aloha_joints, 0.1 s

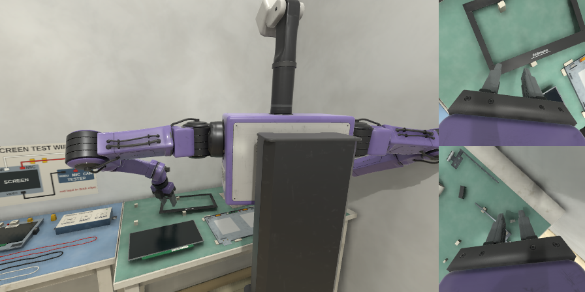R joints 94 94 48 123 25 56 57, 398 -425 43, 39 -14 -91, -35 -94 0, 30. L joints 89 109 58 128 56 46 -10, 364 400 75, 39 -16 -91, -37 -93 0, 44. Torso joints 819. Base. Camera -531 214 538, 98 -6 -21, -6 -100 1
[1.556, 1.905, 1.012, 2.234, 0.974, 0.800, -0.166, 0.47, 1.642, 1.646, 0.843, 2.151, 0.432, 0.984, 0.993, 0.32, 0.819, 0.000, 0.000, 0.000]

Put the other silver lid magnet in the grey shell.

[1.557, 1.905, 1.012, 2.235, 0.972, 0.801, -0.164, 0.47, 1.634, 1.621, 0.827, 2.142, 0.397, 0.978, 1.048, 0.24, 0.818, 0.000, 0.000, 0.000]
